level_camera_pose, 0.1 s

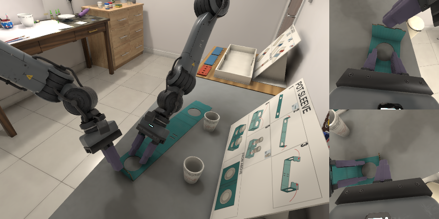R -114 457 329, 44 82 -37, -64 0 -77, 0. L -62 492 394, -46 68 -56, -77 0 63, 40. Base. Camera 513, 3 60 80, 100 -5 0
R472614332544582463436500423000 L485623348454568444423500563040 B500500500

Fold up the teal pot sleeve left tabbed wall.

R476616337545582464436501423000 L485626350455570445423500563040
